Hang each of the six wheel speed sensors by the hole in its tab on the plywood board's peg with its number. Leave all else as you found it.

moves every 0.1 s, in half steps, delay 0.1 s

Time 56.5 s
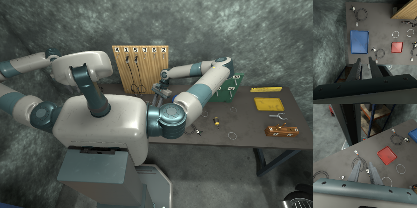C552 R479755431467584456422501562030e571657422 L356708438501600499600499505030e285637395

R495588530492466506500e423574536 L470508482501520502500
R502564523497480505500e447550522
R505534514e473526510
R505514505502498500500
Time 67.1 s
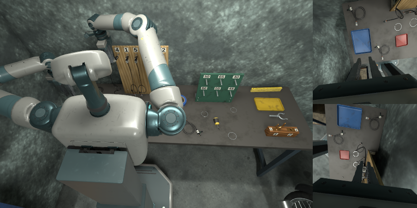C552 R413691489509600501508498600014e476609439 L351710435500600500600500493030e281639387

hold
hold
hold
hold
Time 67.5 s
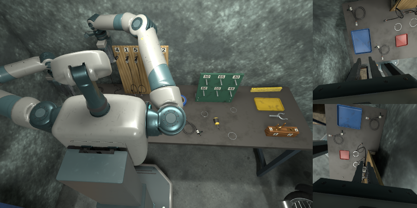C552 R413691489509600501508498600014e476609439 L351710435500600500600500493030e281639387

hold
hold
hold
hold
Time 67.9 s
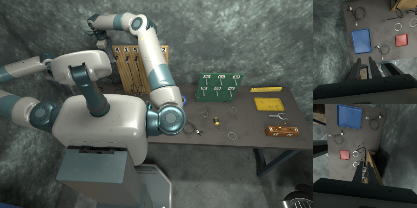C552 R413691489509600501508498600014e476609439 L351710435500600500600500493030e281639387

hold
hold
hold
hold
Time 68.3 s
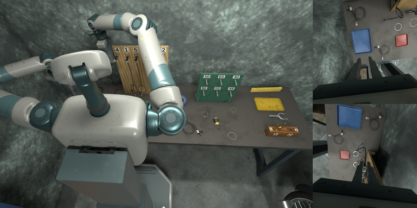C552 R413691489509600501508498600014e476609439 L351710435500600500600500493030e281639387

hold
hold
hold
hold
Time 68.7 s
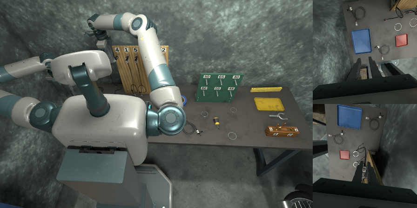C552 R413691489509600501508498600014e476609439 L351710435500600500600500493030e281639387

R503498497500500500510 L499506510500514500526
R503494497500500500508 L497514526496530501500
R501476494 L494526548493552502500
R498460485 L490534564491568504500
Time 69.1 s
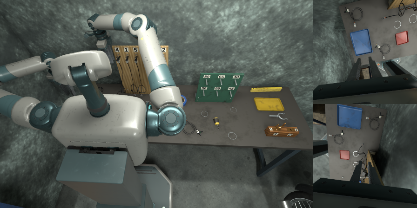C552 R413690489509600501508498600022e476608439 L350713440499600497597500477030e283639391

R497458456 L489542576490580506500
R497470423500500500508e521452483 L486544581490586508500
R511482400500506500500e538442481 L485544585492590508500e546500580
R533492393500514502500e554442481 L484544587493590511500
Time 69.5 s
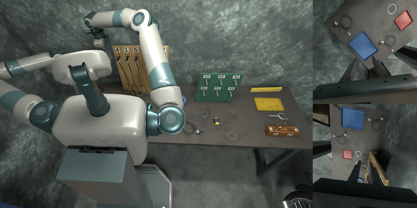C552 R413684481509600502508498600030e478602437 L347720453494600492577499437056e287640400

R574506405500526502500e582448486 L484546589495590511500
R610518423497536503500e605456485 L485546591497590514500
R634524437497544503500e617462485 L485544593498590514500
R643526441497548503500e620468481 L485544593500592515500
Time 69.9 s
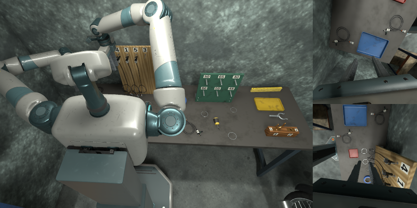C552 R429687464507600500528498596030e498589432 L344730471482598495524499403056e298641416

R642526443500548502500e618472474 L484544595502592515500
R641528441500548502500e615476469 L484544595505592514500
R639528440500548502500e612480465 L484546595507590512500
R640526443500548502500e624498466 L486544597507590512500
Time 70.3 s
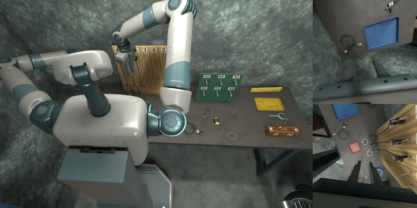C552 R452691456506600499552498585030e515584428 L341737486475597505474499403056e303643422

R640528445500548502500e642524468 L488548596509590513500
R642528445500546502500e657550468 L492554595512592511500
R642530445500546502500e665566461 L495564592514592510500
R640528445500546502500e666580449 L495580583516590508500
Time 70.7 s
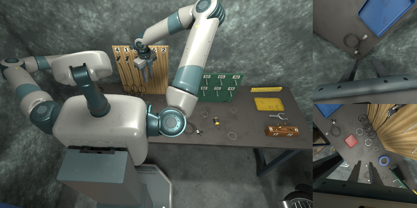C552 R477696446503600498575499566030e540586421 L338747504477594523427499432056e307647426

R640528445500548500500e665594437 L498594565519580507500
R640528445500548500500e657596418 L498602547517568504500
R640528445502548500500e647598401 L502588525516550502500
R642528445502546500500e631588385 L503564513512532501500
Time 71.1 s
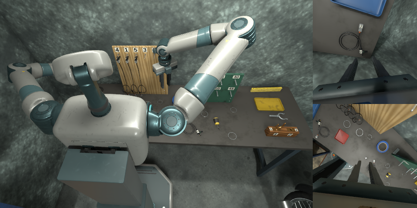C552 R502702437501600498591500541030e571601409 L338765516488591540403499474056e308656427

R642528445502546499500 L503534503
R640526445500546498500
R628524450502544499500e586592365
R617524455500540498500e571602374
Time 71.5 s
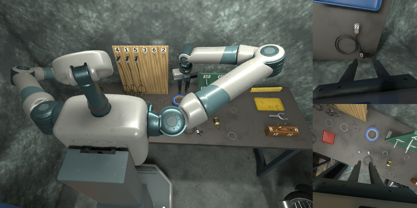C552 R528707428500600499599500513030e595616386 L338771517492589545401500483056e309661427

R591518465500530498500e548584401
R566512476500522498500
R536504487500512498500
R514502493
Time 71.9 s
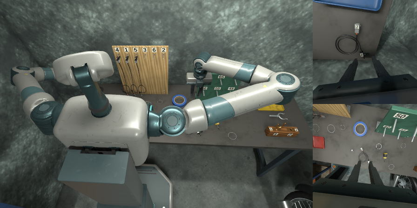C552 R544710422499600500600501493030e606633363 L338771517492589545401500483056e309661426

hold
hold
hold
hold
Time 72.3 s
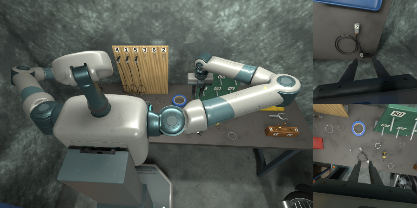C552 R544711422500600500600500493030e606633363 L338771517492589545401500483056e309661427

hold
R499498498 L499498498
R497498497 L497498497
hold
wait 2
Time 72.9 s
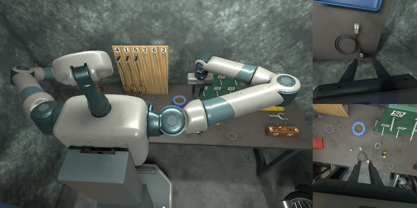C552 R544710422500600500600500493030e606633364 L338771517492589545401500483056e309661426

L497516503500502500500
R500498498 L498532510
L497542512
L498540510
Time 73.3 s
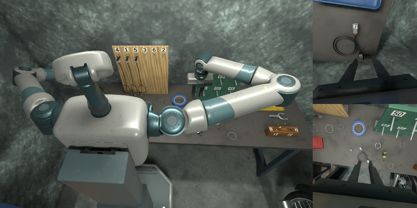C552 R544710422500600500600500493030e606633364 L337776518493589545401500484056e311664428

L497536505
L500528502
L500518500
hold
